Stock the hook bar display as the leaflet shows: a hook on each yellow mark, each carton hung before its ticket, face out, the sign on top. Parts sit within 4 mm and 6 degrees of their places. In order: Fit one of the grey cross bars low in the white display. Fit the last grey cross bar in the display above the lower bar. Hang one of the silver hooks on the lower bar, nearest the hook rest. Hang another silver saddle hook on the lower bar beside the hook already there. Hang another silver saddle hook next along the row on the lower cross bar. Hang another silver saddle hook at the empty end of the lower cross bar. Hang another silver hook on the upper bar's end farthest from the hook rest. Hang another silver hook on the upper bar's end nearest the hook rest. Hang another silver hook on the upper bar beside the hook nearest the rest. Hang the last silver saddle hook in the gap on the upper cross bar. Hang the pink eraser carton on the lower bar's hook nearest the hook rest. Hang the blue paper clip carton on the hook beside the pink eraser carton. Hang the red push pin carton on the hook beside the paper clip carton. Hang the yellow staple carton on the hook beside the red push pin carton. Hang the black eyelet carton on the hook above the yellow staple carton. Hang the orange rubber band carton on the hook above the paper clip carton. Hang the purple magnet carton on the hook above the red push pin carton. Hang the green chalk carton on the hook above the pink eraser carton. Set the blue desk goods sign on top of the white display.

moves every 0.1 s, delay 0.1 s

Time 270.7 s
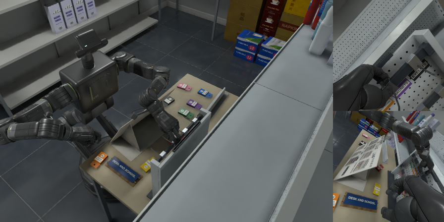C544 R413726436507600505583492555030t515537624i521583625m500583626r491533567l481534561e325711441 L505733445529594482439533572011t520441617i522413626m503417627r490467567l480466560e492720547

Lt498505503
Lt499501501i500498500m500501500
Lt501498499i500502501m500502500
Lt501496498m500504500
Lt501498498i500502500m500502499
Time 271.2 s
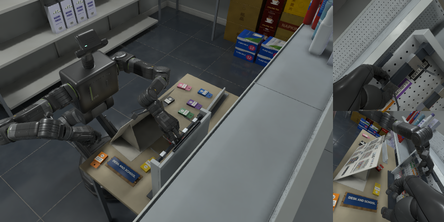C544 R413727436507600505583492555030t515537624i521583625m500583626r491533567l481534561e325711441 L505733445529594482439533572022t519445619i522405626m503411627r490467567l480466560e492720547

Lt500500499m500500499
hold
hold
Lm500499500
Lt499501501i499499500
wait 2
L500498504
hold
L500498504
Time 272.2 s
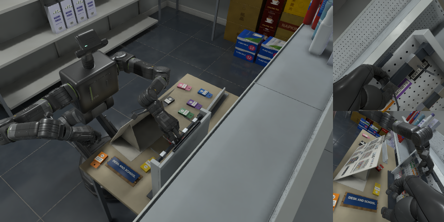C544 R413727436507600505583492555030t515537624i521583625m500583626r491533567l481534561e325711441 L505733445529594482439533572022t518445619i521405626m503411626r490467567l480466560e492720547

hold
hold
hold
L500500501499501499500
L500500500498502498500
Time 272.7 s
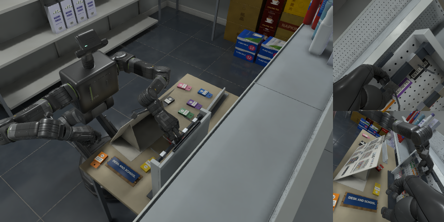C544 R413726436507600505583492555030t515537624i521583625m500583626r491533567l481534561e325711441 L505733446529594482439533572022t518445619i521405626m503411626r490467567l480466560e493720547

L500500500497502498500
L500499500497502498500
L499499500497503498500
L499500500498503498500
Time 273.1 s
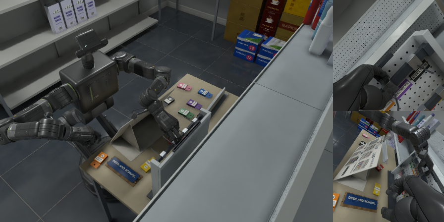C544 R413726436507600505583492555030t515537624i521583625m500583626r491533567l481534561e325711441 L505733445531592478442537572022t518445619i521405626m503411626r490467567l480466560e494721548

L500500501
hold
L500499502499500500500
hold
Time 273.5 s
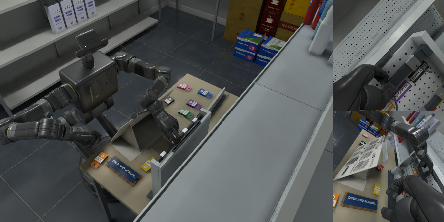C544 R413726436507600505583492555030t515537624i521583625m500583626r491533567l481534561e325711441 L505734445532592476444539573022t518445619i521405626m503411626r490467567l480466560e495722549

hold
Lt502493495i500509501m500509500
Li501510501m500508500
Li501510501m500508500
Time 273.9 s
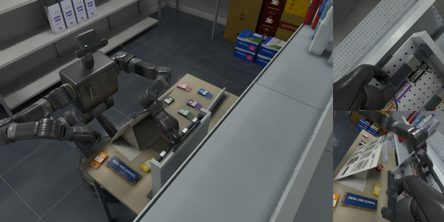C544 R413726436507600505583492555030t515537624i521583625m500583626r491533567l481534561e325711441 L505734445532591475444540573019t518444618i521407626m504413626r490467567l480466560e495722549

Lt501494495i501510500m500508499
Lt501493495i501510500
Lt501491494i501510500
Lt501488493i500510500
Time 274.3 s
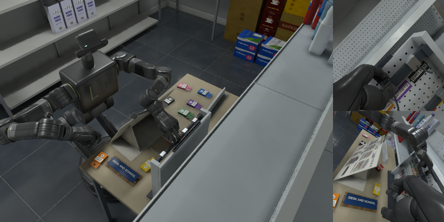C544 R413727436507600505583492555030t515537624i521583625m500583626r491533567l481534561e325711441 L505734445532591475444540573011t520443616i522414627m503419626r490467567l480466560e495722549

Lt501485491
Lt500484490
hold
hold
hold
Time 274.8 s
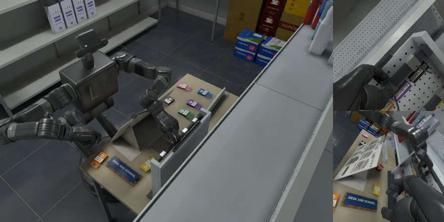C544 R413726436507600505583492555030t515537624i521583625m500583626r491533567l481534561e325711441 L505734445532591475444539573010t519441616i522414627m503419626r490467567l480466560e495722549

L500497500501500501500
L500495500502500502500
L500497499502500502500
L500499499501500502500
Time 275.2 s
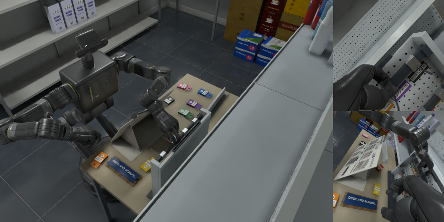C544 R413726436507600505583492555030t515537624i521583625m500583626r491533567l481534561e325711441 L505733445530593477443537574010t519442616i522414627m503419626r490467567l480466560e494721548

hold
L501500500
hold
L501500501t501496497
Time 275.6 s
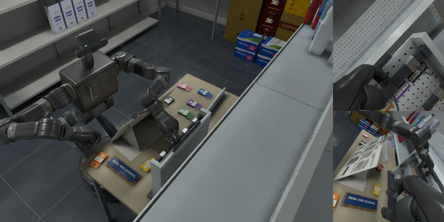C544 R413726436507600505583492555030t515537624i521583625m500583626r491533567l481534561e325711441 L504733444529593478443535574010t519442616i522414627m503419626r490467567l480466560e493721548

hold
Lt499509505i500493500m500492501
Lt497511506i500490499m500490501
Lt496513506i499490499m500490501
